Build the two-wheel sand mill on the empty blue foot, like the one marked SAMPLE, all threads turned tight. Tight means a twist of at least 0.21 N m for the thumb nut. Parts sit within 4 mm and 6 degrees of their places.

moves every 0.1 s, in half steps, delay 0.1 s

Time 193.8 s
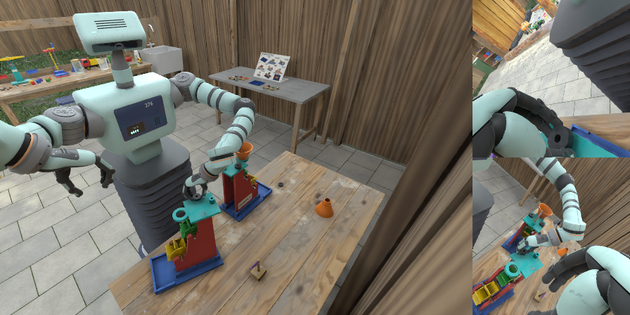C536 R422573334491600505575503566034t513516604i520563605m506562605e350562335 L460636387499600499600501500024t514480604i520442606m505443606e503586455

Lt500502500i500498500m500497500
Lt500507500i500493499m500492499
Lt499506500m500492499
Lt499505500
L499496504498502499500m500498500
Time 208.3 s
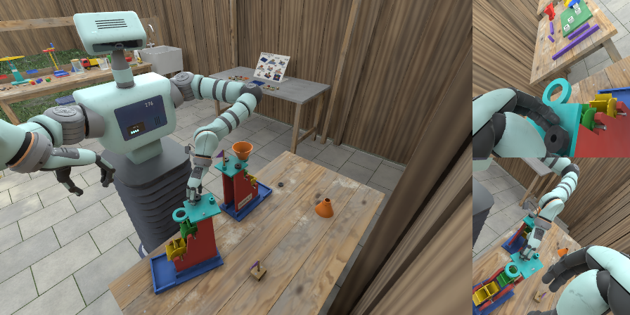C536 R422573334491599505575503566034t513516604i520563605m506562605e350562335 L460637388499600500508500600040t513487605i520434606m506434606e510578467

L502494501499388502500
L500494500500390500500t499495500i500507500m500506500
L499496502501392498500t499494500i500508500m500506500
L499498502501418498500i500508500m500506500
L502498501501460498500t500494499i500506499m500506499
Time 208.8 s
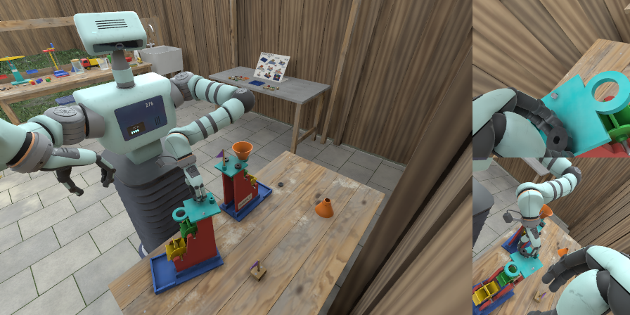C536 R422573334491600505575503566034t513516604i520563605m506562605e350562335 L460637387498600498423500564024t511481605i520444606m506443606e499574448

L502498504501488498500t502495499m500502499
Lt504488497i499506498m499504498
Lt504483495i498508497m499506497
Lt503483495i498509497
L499496502500528500500t503483496i498511497m500507498
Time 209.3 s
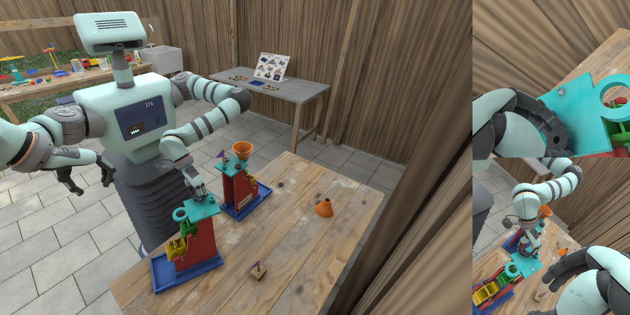C536 R423573334491600505575503566034t513516604i520563605m506562605e350562335 L460637387499600498420500560022t512479604i520445606m505444605e498573447

L499496502500572500500
L502498504498600499500t502484496
L502498504497608498500
L499498504498610499500
L498498503498610499500
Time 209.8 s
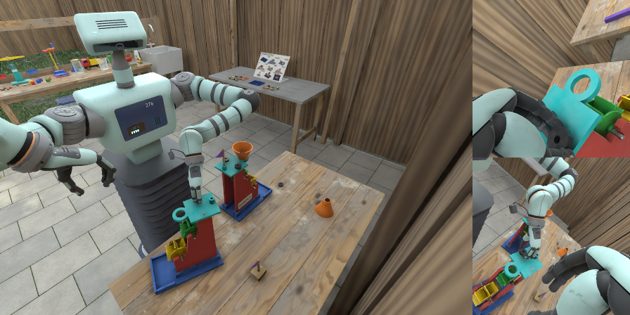C536 R423572334491600505575503566034t513516604i520563605m506562605e350562335 L460637387500600500495500600021t514479605i520445606m505445605e509580465

L499498502497608501500
L503496499497602501500t500483495
L504496498498600499500
L503496499498604499500
L499496502499608502500
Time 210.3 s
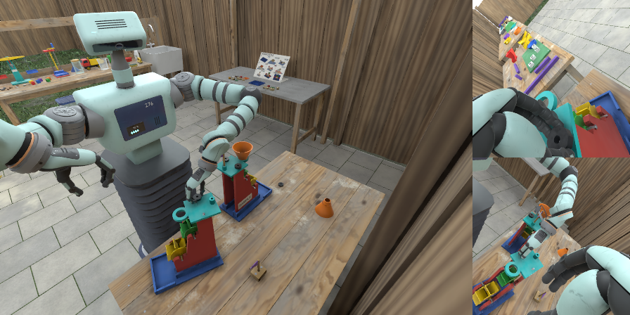C536 R423573334491600505575503566034t513516604i520563605m506562605e350562335 L461637387501600499581500559021t514479605i520445606m505445605e509582465

L498496503499610502500
L498496503497590501500t499491498i499506498m500503499
L498496503498548499500t500499500i500501500m500501500
L498496503t500501500i500499500m500499500
L499496504500502500500t500502500i500499500m500499500
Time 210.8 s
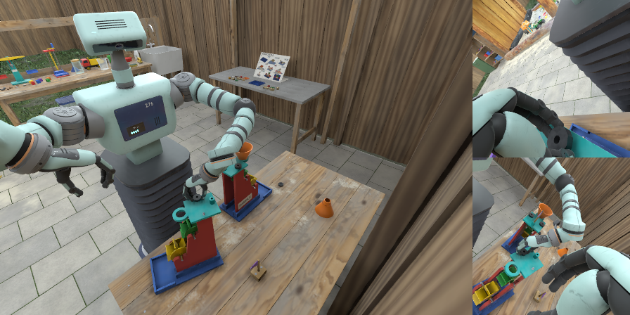C536 R422573334491600505575503566034t513516604i520563605m506562605e350562335 L460637387499600498600501500024t514480605i521443606m505444606e503586455

L501496506500502500500t500502500i500498500m500498500
Lt500502500i500497500m500497500
Lt500507500i499491499m500492499
Li499490499m500490499
Li499494499m500494499
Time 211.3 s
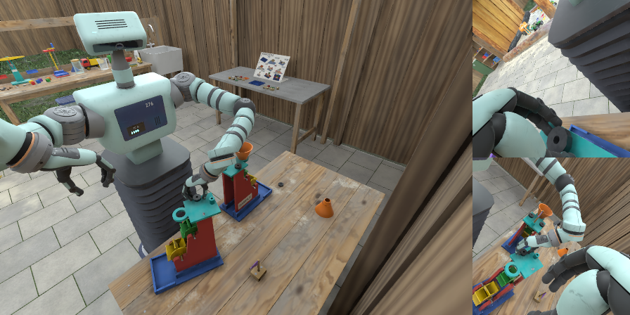C536 R423573334491599505575503566034t513516604i520563605m506562605e350562335 L460637387499600498600501499037t513486605i520435606m505436605e503586455

Lt499501500i500499500m500498500
L501498503500498500500i500501500
L501498503500468500500
L501498503502422501500
L501496506502398501500e536474561
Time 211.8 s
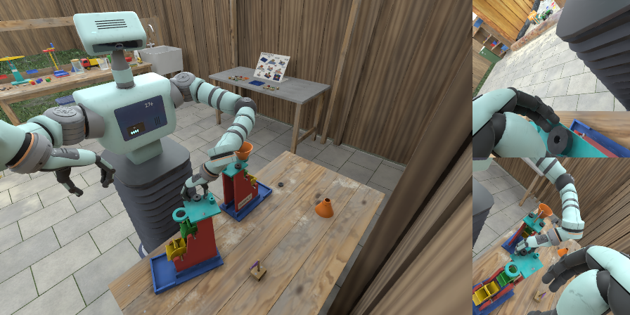C536 R423573334491599505575503566034t513516604i520563605m506562605e350562335 L460637387500600499596500528040t513487605i520434606m505434605e506586460

L501498506500392500500
L499498504499396502500
L496496502499402504500
L495496504501404503500e503500507
L498496503502398501500
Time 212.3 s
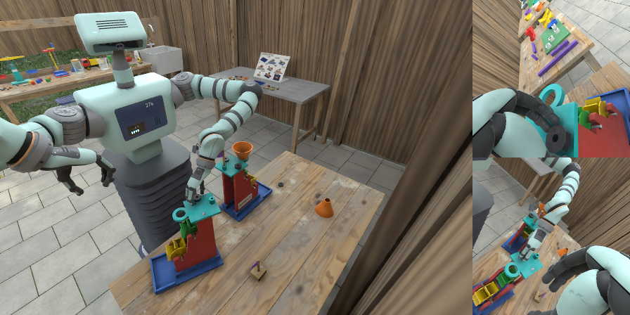C536 R422573334491600505575503566034t513516604i520563605m506562605e350562335 L460637388500600500532500595040t513487605i520434606m505434605e510576468

L503496499499390502500t500494500i500505500m500505500
L501496498497390501500
L500496500500390500500i500505500m500505500
L499498502503390499500t500494500i500506500m500505500
L499496502501410498500t500495500i500506500m500505500
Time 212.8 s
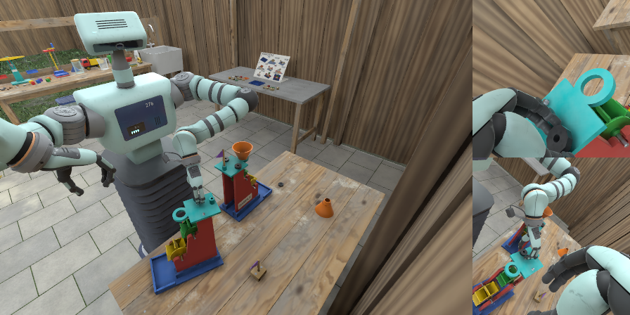C536 R423573334491599505575503566034t513516604i520563605m506562605e350562335 L460637387498600499435499576028t513481605i520440606m505440605e502575452

L499496502499450497500t500494500i500506500m500505500
Lt500498500i500501500m500501500
Lt502493498i500503499m500503499
L502498504t503487496i499505498m500505498
Lt503483495i499508498m500507497
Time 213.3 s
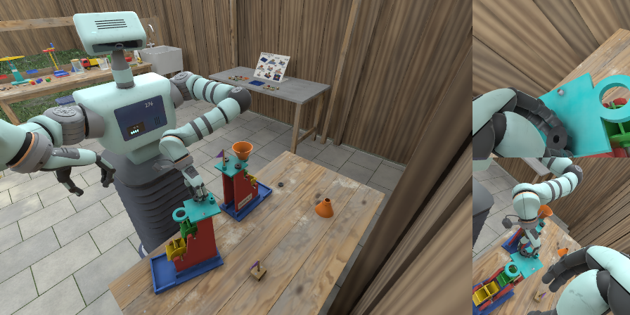C536 R423573334491600505575503566034t513516604i520563605m506562605e350562335 L460637387499600498420500560023t512478605i520443606m505442605e498573447

L499498502500516500500t503485496
L499496502500550500500t502485496i499509498m500507498
L501496506500576500500
L501498506498584499500
L501498503497586498500
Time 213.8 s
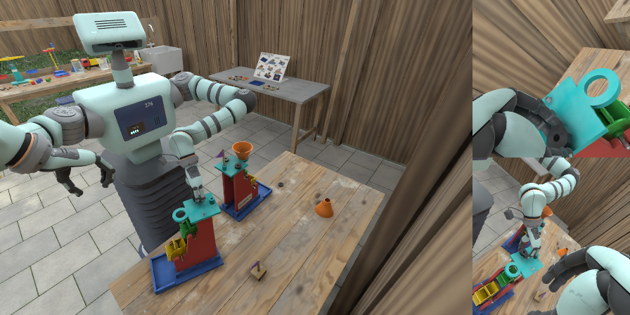C536 R423573334491600505575503566034t513516604i520563605m506562605e350562335 L460637387499600499458500591021t513477605i520443606m505443605e506579458

L499496502498588499500
L499496502498588499500
L499498502498586499500
L499496502497570501500t500491498i499505499m500503499
L499494502497538501500t500499500i500501500m500501500
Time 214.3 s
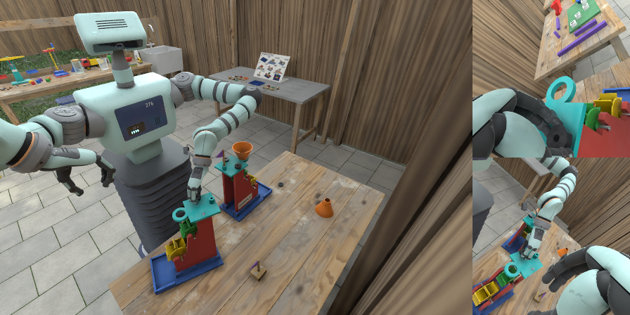C536 R423573334491599505575503566034t513516604i520563605m506562605e350562335 L460637387499600498536502593022t513478605i520443606m505443605e511578468

Lt500501500i500499500m500499500
L499496502500504500500t500501500i500498500m500498500
Lt500501500i500498500m500497500
L499498504t500502500i500497500m500497500
Lt500508500i500493500m500492500
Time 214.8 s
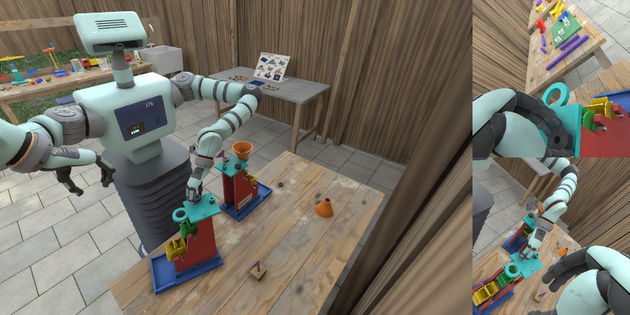C536 R422573334491600505575503566034t513516604i520563605m506562605e350562335 L460637387499600498540502592028t513481605i520440606m505440605e511578469

Lm500494500
hold
Lt499502500
L499498502500498500500
L499498504502470501500
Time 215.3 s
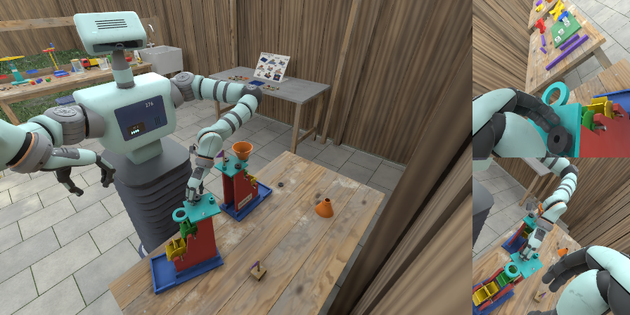C536 R423573334491599505575503566034t513516604i520563605m506562605e350562335 L460637387499600499536501593041t513488605i520434606m505434605e511578469

L499498504503436499500
L498496503500418500500
L499496502499414502500t500497500i500503500m500502500
L499498502500414500500t500493500i500506500m500505500
L499498502500412500500m500505500
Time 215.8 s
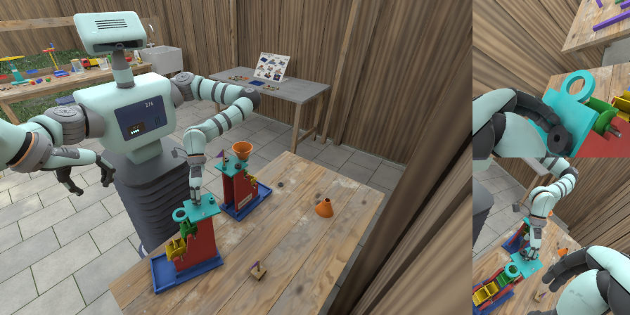C536 R423573334491600505575503566034t513516604i520563605m506562605e350562335 L460637387499600499468501595036t512485605i520436606m505436605e507579461

L499496502500412500500t500494500i500507500m500505500e458472427
L498496503503416499500t500494500i500507500m500505500
L498496503501442498500t500494500i500507500m500505500
L497498505501474498500t500499499i499503499m500505499
Lt501495499i499504499m500502499
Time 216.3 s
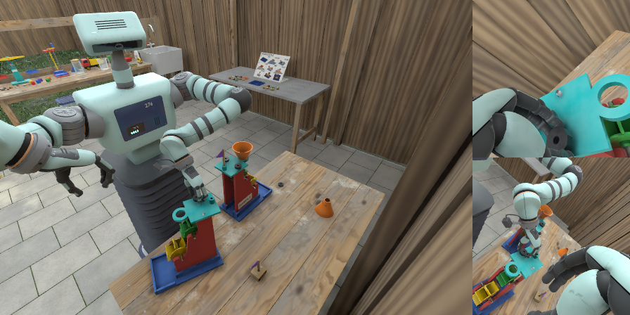C536 R422573334491599505575503566034t513516604i520563605m506562605e350562335 L460637387499600498420500560024t512480605i521444606m505442606e498573447

L501498506500500500500t503483495i498508497m500507497
Lt504473490i498512496m500510495
Lt504470488i498515495m499513495
hold
Lt504472489
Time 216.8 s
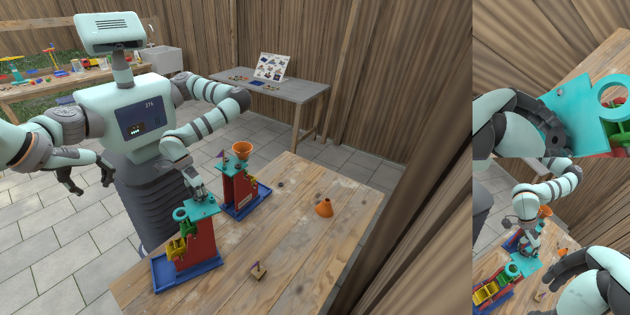C536 R423573334491600505575503566034t513516604i520563605m506562605e350562335 L460637387499600498420500560020t512477604i521445605m505443605e498573447

hold
L499498504500498500500
hold
hold
L501496503500530500500
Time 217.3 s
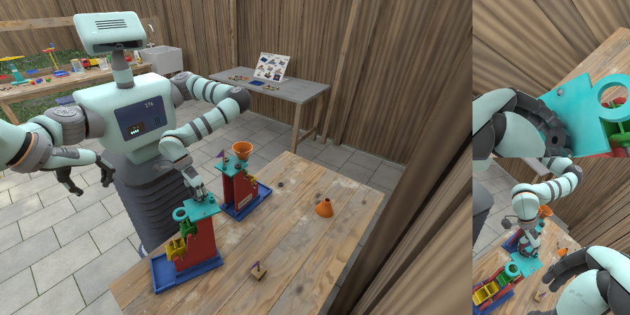C536 R423573334491600505575503566034t513516604i520563605m506562605e350562335 L460637387499600498420500560020t512477604i521445605m504443605e498572446

L502496504500562500500
L504498505498572499500
L504496505498568499500
L501496506497542501500
Lt499473489
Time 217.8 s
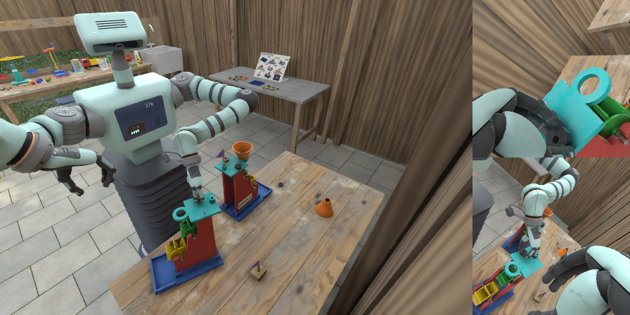C536 R423573334491600505575503566034t513516604i520563605m506562605e350562335 L460637388499600498462501593019t516477604i521445605m504444605e506579459

L499496502
L499496502500502500500
hold
hold
L502496504500524500500
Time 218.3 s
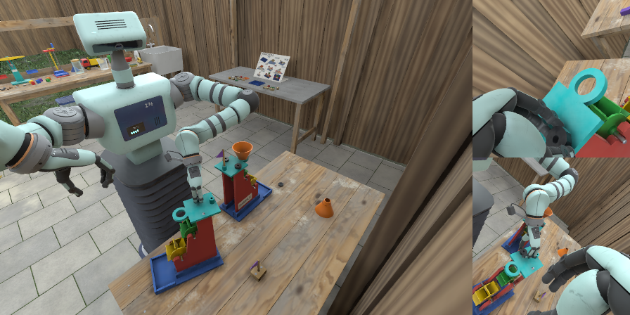C536 R423573334491599505575503566034t513516604i520563605m506562605e350562335 L460637387499600499465501594019t515477604i521445605m504444605e507580460

L501496503498550499500t498473489m501512495
L501496503498560499500
L502496504498556499500
L502496504498534499500
L501496503t496473489
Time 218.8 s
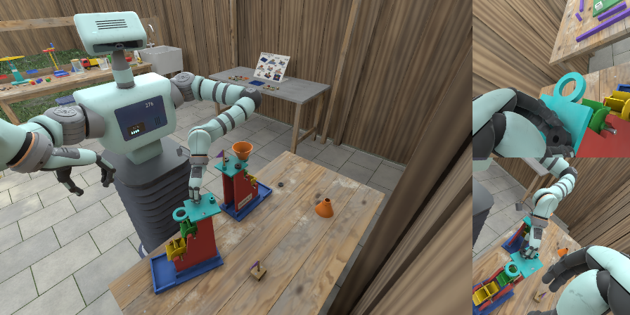C536 R423573334491600505575503566034t513516604i520563605m506562605e350562335 L460637387500600498505502600020t515477604i521445605m505444605e510580467

hold
L499496502499502502500
hold
hold
L499496504501526498500
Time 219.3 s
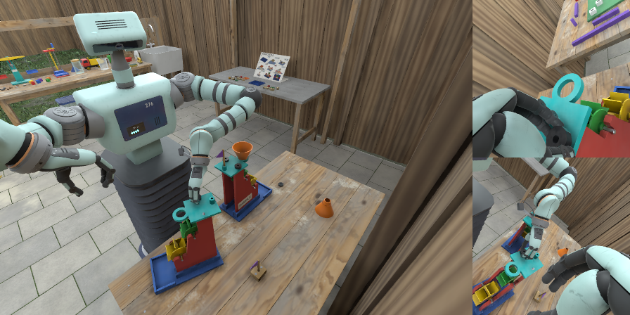C536 R423573334491599505575503566034t513516604i520563605m506562605e350562335 L460637387499600498506502600020t515477604i521445605m505444605e510580467

L499496504501552498500
L501496503498560499500t495473489
L503496502497556501500
L501496503497536501500
hold
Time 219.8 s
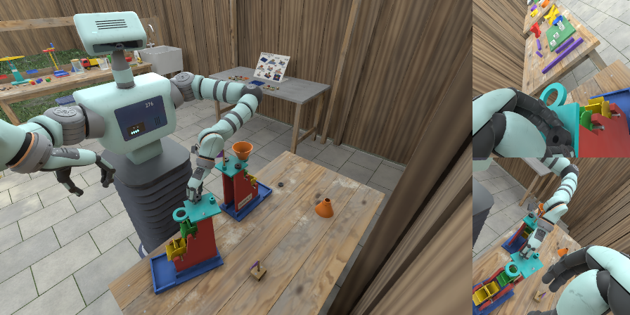C536 R423573334491599505575503566034t513516604i520563605m506562605e350562335 L460637387499600498549502587019t516477604i520445606m505445605e511577469

Lt492473489m500511495
hold
L501496503t497480493i498511496m500508496
Lt497493498i499504499m500503499
Lt500501500i500499500m500499500
L499496504t499501500i500499500m500499500
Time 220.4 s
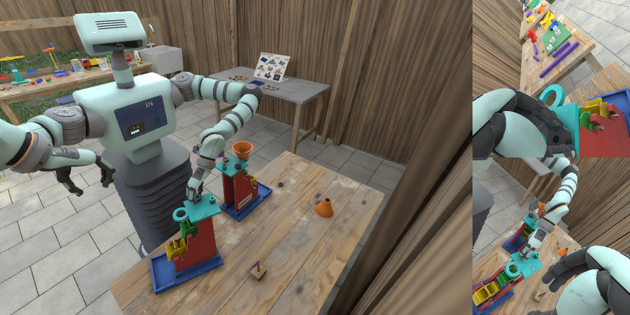C536 R422573334491600505575503566034t513516604i520563605m506562605e350562335 L461637387499600498549502587021t517478604i520444606m505444605e511577469

Lt499502500i500499500m500498500
Lt499502500i500498500m500498500
Lt498506500i500495500m500494500
Lt497508500i500491499m500491500
Lt497506500i500493499m501494500
Lt497503500i500497500
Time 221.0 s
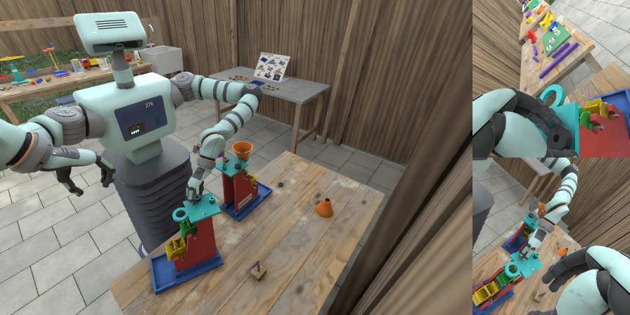C536 R423573334491600505575503566034t513516604i520563605m506562605e350562335 L461637387499600498549502587036t515485605i520436605m505436605e511577469

hold
hold
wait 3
L501494503
L501488503
L498480503
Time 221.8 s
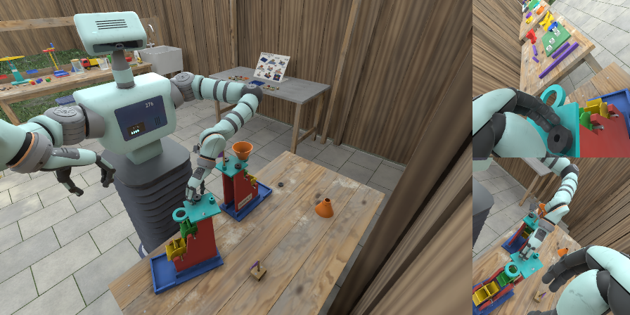C536 R423573334491599505575503566034t513516604i520563605m506562605e350562335 L461636387499600498549502587039t513487605i520435606m506435605e511577469

L498474503
L501466503
L501462503
L499464504
L498470503
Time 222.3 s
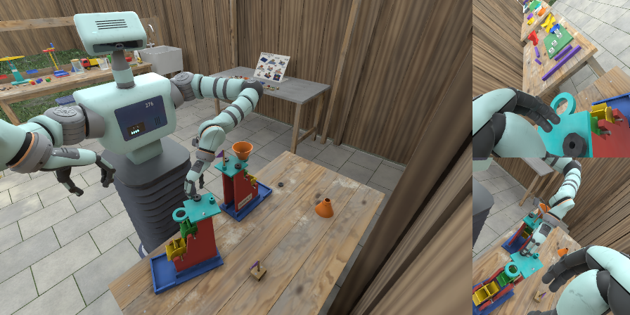C536 R423573334491600505575503566034t513516604i520563605m506562605e350562335 L461628387499600498549502587039t513487605i520435606m506434605e511571470

L499480502
L501492503
hold
hold
L519480504500494500500t500502500i500498500m500498500
L543466505501488498500t500503500i500497500m500497500
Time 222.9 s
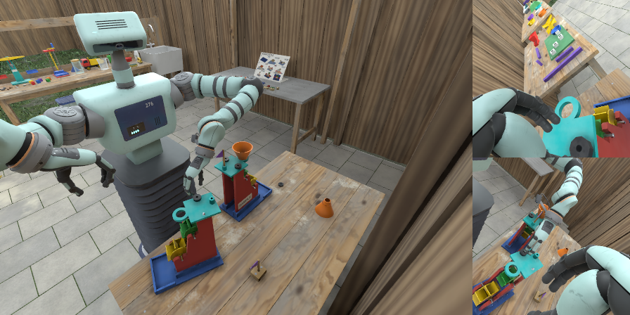C536 R423573334491599505575503566034t513516604i520563605m506562605e350562335 L462624387499600498548502588040t513487605i520434606m506434605e511569471

L574486505500478500500
L599512508500470500500
L608524523500468500500e512506552
L606526539500466500500
L600522552500466500500
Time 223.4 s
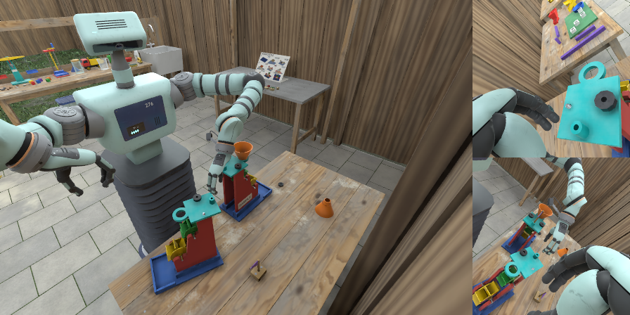C536 R423573334491599505575503566034t513516604i520563605m506562605e350562335 L488627392499600498523502597045t513489605i520432606m506432605e514569484

L595518563501468498500
L589514571501468498500
L585512578500466500500
L584510580500466500500
L582510581501468498500
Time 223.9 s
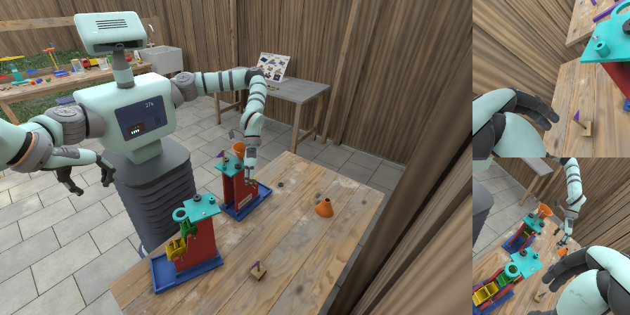C536 R423573334491600505575503566034t513516604i520563605m506562605e350562335 L513632411499600498491502600045t513489605i520432606m506432605e514569506

L581508583503468499500
L581508583503466499500
L580510582500466500500e482484551
L580512582500468500500e483486542
L577518582501468498500
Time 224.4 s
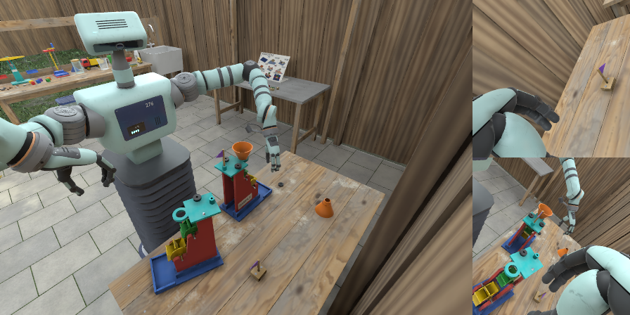C536 R423573334491600505575503566034t513516604i520563605m506562605e350562335 L536635433499600498461501592045t513489605i520432606m506432605e509565522

L569530584501466498500
L561542584501466498500
L554554584501468498500
L542568580500468500500
L528578575500466500500
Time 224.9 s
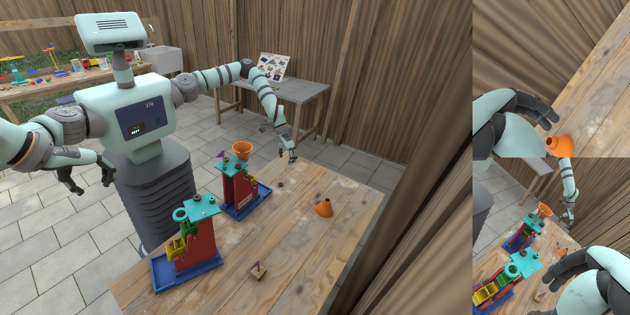C536 R423573334491600505575503566034t513516604i520563605m506562605e350562335 L552647454500600499436501577045t513490605i520432606m506432605e506568530

L516588569503466499500
L506594562503468499500
L500598556501468498500
L498598552501466498500
L498602549500466500500
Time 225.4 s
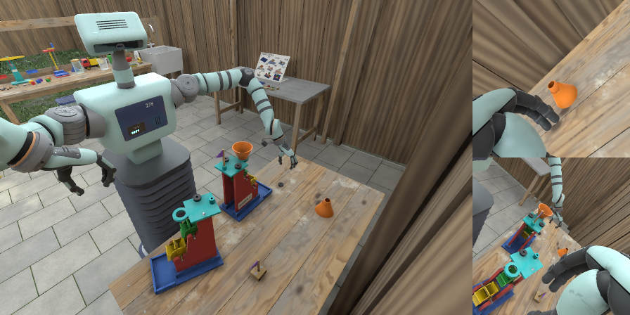C536 R423573334491599505575503566034t513516604i520563605m506562605e350562335 L555673472500600500415500553045t513490605i520432606m506432605e505583532

L498602542500468500500
L496586527501478498500
L496564512499490497500
L498534503499496497500
hold
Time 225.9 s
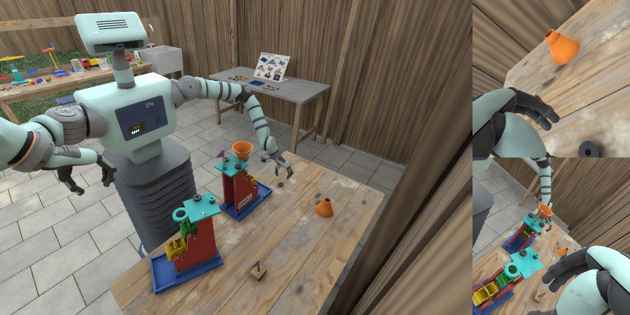C536 R423573334491599505575504566034t513516604i520563605m506562605e350562335 L555696480500600500407500535045t513490605i520432606m506432605e503600531

hold
L498496499500500500500
hold
hold
hold
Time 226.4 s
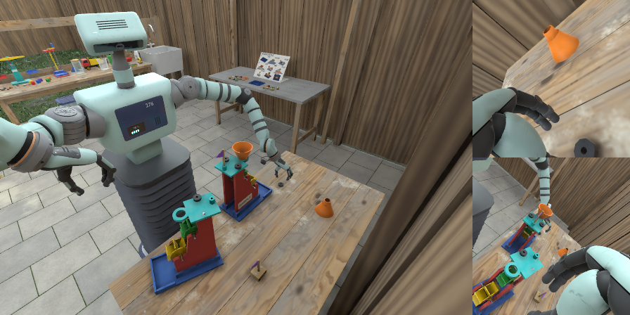C536 R423573334491599505575504566034t513516604i520563605m506562605e350562335 L555697479500600500406500535045t513490605i520432606m506432605e503600531

hold
L498496499
L497496498
hold
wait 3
Le490516508
